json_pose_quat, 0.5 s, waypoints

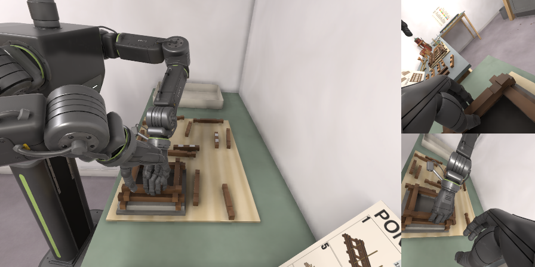R 424 -311 241, 0 0 -100, 50 86 0, 28, tips 12 19 105, 17 60 106, 3 60 105, -11 60 103, -23 62 91. L 394 -181 87, 0 -1 -100, -10 99 -1, 16, tips 13 -24 105, 18 -53 106, 3 -52 105, -10 -51 103, -23 -48 92. Base. Camera 557 -619 556, -7 85 -52, 99 13 8
{"right": {"position": [0.424, -0.311, 0.241], "rotation": [0.000, -0.261, -0.965, 0.000], "gripper": 0.028, "thumb": [0.012, 0.019, 0.105], "index": [0.017, 0.060, 0.106], "middle": [0.003, 0.060, 0.105], "ring": [-0.011, 0.060, 0.103], "little": [-0.023, 0.062, 0.091]}, "left": {"position": [0.394, -0.181, 0.087], "rotation": [0.001, 0.050, -0.999, 0.005], "gripper": 0.016, "thumb": [0.013, -0.024, 0.105], "index": [0.018, -0.053, 0.106], "middle": [0.003, -0.052, 0.105], "ring": [-0.010, -0.051, 0.103], "little": [-0.023, -0.048, 0.092]}, "base": [0.000, 0.000, 0.000]}

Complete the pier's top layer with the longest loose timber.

{"right": {"thumb": [0.013, 0.018, 0.105], "index": [0.017, 0.060, 0.105], "ring": [-0.011, 0.061, 0.103]}, "left": {"position": [0.394, -0.178, 0.110], "gripper": 0.028, "thumb": [0.013, -0.020, 0.105], "index": [0.018, -0.059, 0.105], "middle": [0.003, -0.059, 0.105], "ring": [-0.010, -0.060, 0.103], "little": [-0.023, -0.060, 0.092]}}
